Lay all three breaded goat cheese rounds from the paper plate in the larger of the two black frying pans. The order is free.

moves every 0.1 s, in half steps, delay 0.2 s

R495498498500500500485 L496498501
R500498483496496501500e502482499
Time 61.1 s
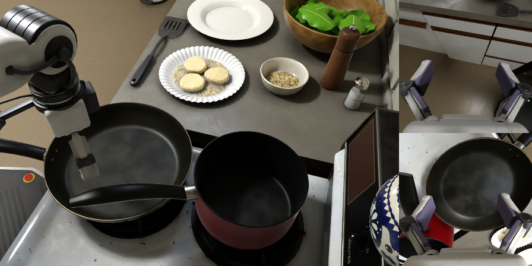C549 R447623341500600500452500588096e396554282 L393610543579562500493508401096e318505544

R509496462493488503500e506466504
R526492439485476506500e519414516 L497500499
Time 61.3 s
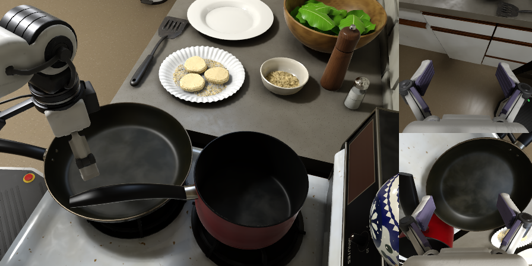C549 R447623341500600500452500587092e396555282 L393610543578562500493508401096e318505544

R543486423479464506500e535382534 L497500499
R563476420474454506500e553364565
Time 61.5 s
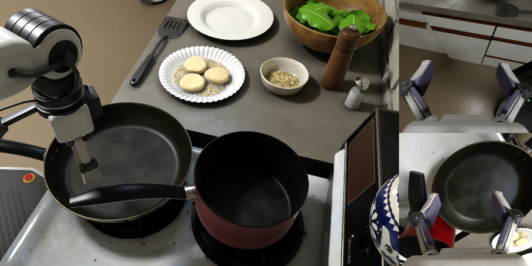C549 R449623336498600497447502585081e397551282 L393610543578562500493508401096e318504544

R580466430472448505500
R594460455471442503500
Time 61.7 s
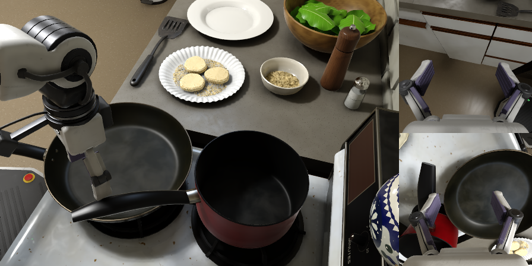C549 R454622328497599488436507576081e400541285 L393610542578562500493508401096e318505543

R605460483472438500500
R608464512474436499500
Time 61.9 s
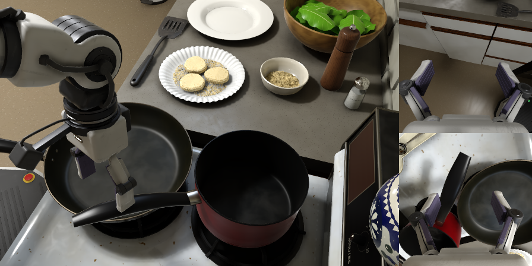C549 R463619321498598478422512562081e406528293 L394610542578562500493509401096e318504543

R605472534477436500500
R598482554478438500500
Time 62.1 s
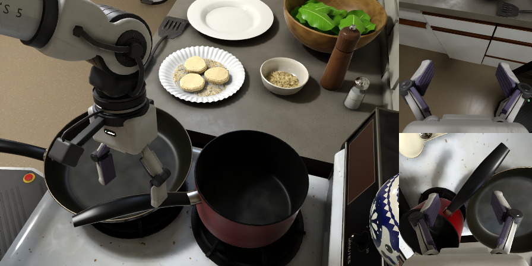C549 R475615320503595470411516542081e413518305 L394610543578562500493508401096e318505543

R589490569480440499500
R580500580483442500500
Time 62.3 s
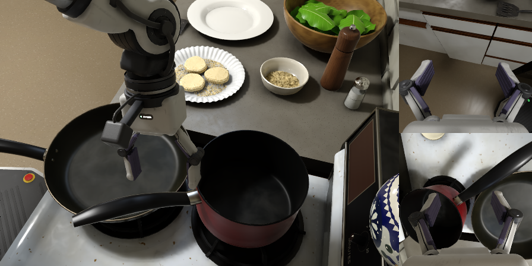C549 R486613324509593463404518520081e420514319 L394610543578562500493508401096e318504543

R571506590485444501500
R560514595487448501500
